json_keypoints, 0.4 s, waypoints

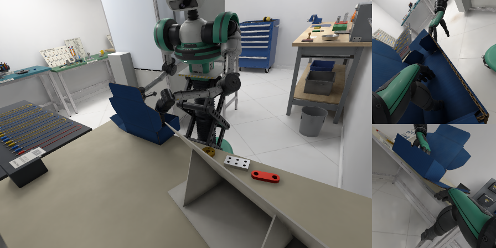R 389 -231 755, 39 29 -87, 78 39 48, 96, tips 15 -12 123, 21 104 125, 4 105 126, -13 107 122, -28 104 102. L 506 22 817, 10 -1 -99, 3 100 0, 68, tips 15 -5 124, 21 -88 125, 4 -88 125, -13 -89 122, -28 -91 109. Base. Camera 1091 648 1333, -69 -52 -51, -54 83 -11
{"right": {"points": [341.8, -266.2, 859.7, 343.7, -254.3, 727.0, 434.4, -208.5, 783.0], "thumb": [14.7, -11.9, 122.7], "index": [21.2, 104.3, 124.7], "middle": [4.4, 104.7, 125.7], "ring": [-12.5, 107.3, 121.8], "little": [-27.6, 104.4, 102.0]}, "left": {"points": [494.2, 22.6, 936.8, 507.4, 65.6, 817.3, 505.1, -21.9, 817.5], "thumb": [14.9, -5.5, 124.5], "index": [20.6, -87.6, 125.0], "middle": [3.9, -88.5, 125.4], "ring": [-13.0, -88.7, 122.1], "little": [-27.7, -90.6, 108.8]}, "base": [0.0, 0.0, 0.000]}

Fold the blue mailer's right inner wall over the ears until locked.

{"right": {"points": [365.2, -273.3, 904.4, 358.8, -257.2, 772.3, 443.3, -198.9, 826.2], "thumb": [14.8, -12.0, 122.6], "index": [21.2, 106.0, 124.5], "middle": [4.2, 107.2, 124.9]}, "left": {"points": [494.5, 21.7, 930.0, 507.4, 67.0, 811.2, 505.1, -20.8, 809.9], "thumb": [15.0, -6.5, 124.3], "index": [21.1, -88.5, 125.3], "middle": [3.8, -88.7, 125.3], "ring": [-12.9, -89.4, 122.1], "little": [-27.5, -91.3, 108.7]}}
